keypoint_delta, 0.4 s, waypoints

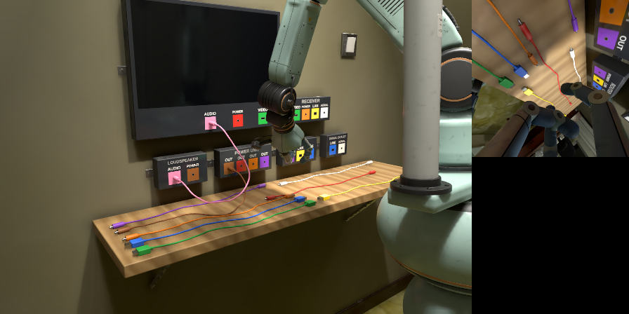R 170 250 1036, 27 80 53, 36 -60 71, 39, tips 0 29 102, 23 13 147, -23 13 147. Base. Camera 1171, 0 22 98, 100 1 0

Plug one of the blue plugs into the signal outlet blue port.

R485585491536494488555496461t500500500i500500500m500500500 B500500500
